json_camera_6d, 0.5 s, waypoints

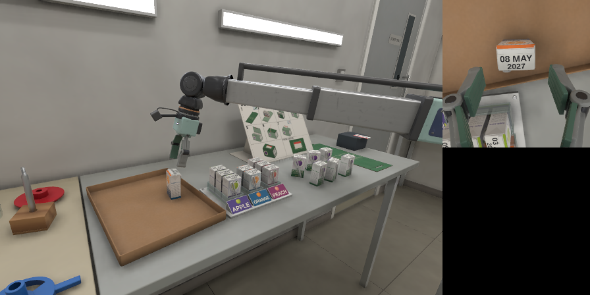R -135 37 715, -26 95 18, -47 -29 83, 68. Base. Camera 386, 3 -95 -31
{"arm": {"position": [-0.135, 0.037, 0.715], "rotation": [-0.843, -0.132, -0.521, -0.470, -0.291, 0.834], "gripper": 0.068}, "base": [0.000, 0.000, 0.000]}

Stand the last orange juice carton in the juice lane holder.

{"arm": {"position": [-0.151, 0.098, 0.727], "rotation": [-0.843, -0.134, -0.521, -0.470, -0.288, 0.834], "gripper": 0.068}, "base": [0.000, 0.000, 0.000]}
